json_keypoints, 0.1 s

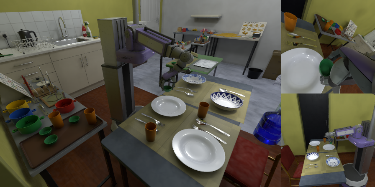R 415 -248 134, 0 -1 -100, -85 -53 1, 49, tips 14 13 122, 24 79 123, 6 77 123, -8 29 64, -17 31 56. Base. Camera 647 -1054 609, -41 74 -53, 89 46 -3
{"arm": {"points": [415.4, -246.6, 254.3, 444.3, -229.8, 133.9, 385.5, -266.5, 134.7], "thumb": [14.5, 13.3, 122.2], "index": [23.6, 78.5, 122.9], "middle": [6.2, 76.8, 122.9], "ring": [-7.9, 28.5, 64.0], "little": [-17.4, 31.3, 56.4]}, "base": [0.0, 0.0, 0.000]}

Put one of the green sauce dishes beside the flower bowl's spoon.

{"arm": {"points": [424.2, -192.7, 233.7, 447.2, -178.6, 113.6, 401.0, -207.4, 113.7], "thumb": [15.1, 29.3, 119.3], "index": [22.8, 69.7, 122.9], "middle": [6.2, 68.5, 120.9], "ring": [-8.1, 28.5, 62.9], "little": [-16.9, 31.4, 57.0]}, "base": [0.0, -0.1, 0.000]}
